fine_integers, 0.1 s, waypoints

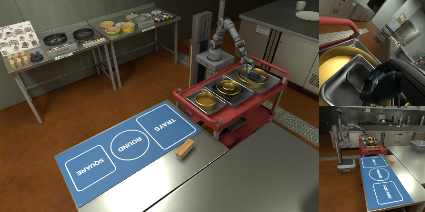R 555 -132 959, 9 3 -100, 100 -3 9, 29, tips 13 19 105, 18 60 106, 4 60 105. Base. Camera 1455 -1643 1990, -63 42 -66, 58 81 -5
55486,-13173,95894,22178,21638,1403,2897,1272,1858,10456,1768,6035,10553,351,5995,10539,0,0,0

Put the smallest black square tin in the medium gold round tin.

56027,-12737,94788,21818,22093,585,2531,1277,2029,10451,1769,5826,10500,350,6058,10487,29,27,0
